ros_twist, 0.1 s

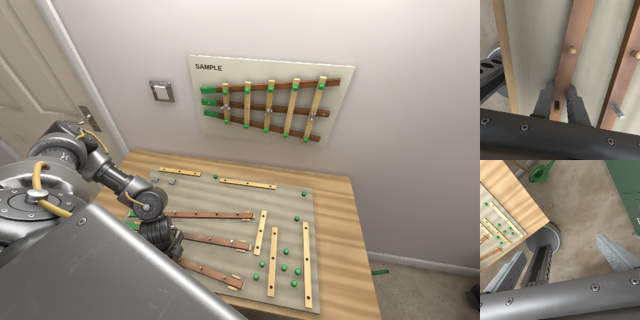R 453 -358 539, 0 0 -100, 0 -100 0, 110. L 213 367 27, 0 0 -100, 97 24 0, 21. Base. Head 33 47. Camera 117 43 781, 58 37 -73, 54 -84 0

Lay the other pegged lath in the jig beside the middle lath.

right_twist: {linear: {x: 0.000, y: 0.000, z: 0.000}, angular: {x: 0.00, y: 0.00, z: 0.00}}
right_gripper: {position: 0.110}
left_twist: {linear: {x: 0.000, y: 0.000, z: 0.000}, angular: {x: 0.00, y: 0.00, z: 0.00}}
left_gripper: {position: 0.035}
cmd_vel: {linear: {x: 0.000, y: 0.000}, angular: {z: 0.00}}
head: {pan: 0.00, tilt: 0.00}
